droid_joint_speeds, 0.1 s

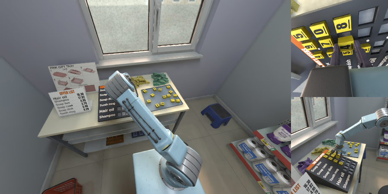R joints -40 56 -37 82 28 47 70, 677 203 113, 26 0 -97, -97 0 -26, 32. Torso joints 524. Camera 18 168 732, 67 -14 -73, -21 -98 0

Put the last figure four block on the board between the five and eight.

[0.01, 0.01, 0.00, -0.01, 0.00, 0.01, -0.01, 0.98, 0.000]
